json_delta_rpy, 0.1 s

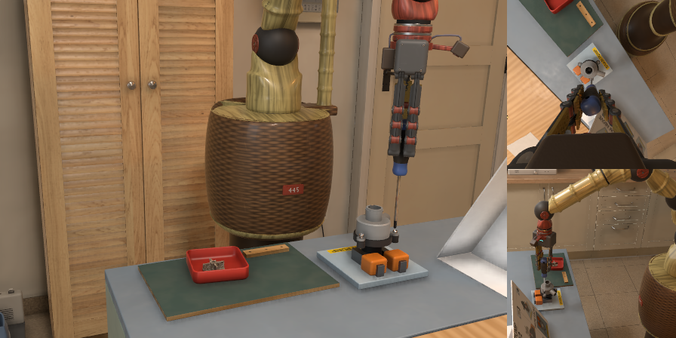R 690 -4 244, 0 -1 -100, -85 52 0, 31. Base. Camera 1520 -568 445, -91 32 -26, 32 95 2

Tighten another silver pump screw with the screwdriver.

{"arm": {"position": {"x": 0.2, "y": 0.1, "z": -0.6}, "rotation": {"roll": 0.0, "pitch": -0.1, "yaw": 13.0}, "grip": 0.16}}
